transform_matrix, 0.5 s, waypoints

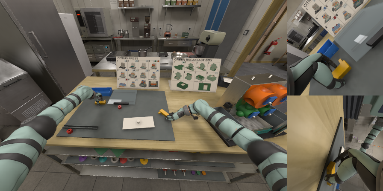R 589 -151 22, 57 51 -64, -66 75 0, 25, tips 13 13 105, 13 65 105, 6 37 62. L 711 372 23, 0 0 -100, -100 -3 0, 24, tips 13 -14 104, 13 -65 105, 5 -37 62. Base. Camera 158 3 549, 78 3 -63, 3 -100 0
right matrix: -0.481 -0.664 0.572 0.589 -0.423 0.748 0.512 -0.151 -0.768 0.004 -0.641 0.022; gripper: 0.025; thumb: 0.013 0.013 0.105; index: 0.013 0.065 0.105; middle: 0.006 0.037 0.062
left matrix: 0.034 -0.999 -0.001 0.711 -0.999 -0.034 0.004 0.372 -0.004 0.001 -1.000 0.023; gripper: 0.024; thumb: 0.013 -0.014 0.104; index: 0.013 -0.065 0.105; middle: 0.005 -0.037 0.062
base: 0.000 0.000 0.000

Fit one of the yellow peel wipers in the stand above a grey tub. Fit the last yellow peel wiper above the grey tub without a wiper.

right matrix: -0.482 -0.663 0.573 0.589 -0.423 0.748 0.511 -0.151 -0.767 0.004 -0.641 0.020; gripper: 0.016; thumb: 0.013 0.019 0.105; index: 0.013 0.060 0.105
left matrix: 0.035 -0.999 0.000 0.711 -0.999 -0.035 0.004 0.371 -0.004 -0.001 -1.000 0.022; gripper: 0.017; thumb: 0.013 -0.019 0.104; index: 0.013 -0.060 0.105; middle: 0.005 -0.036 0.063
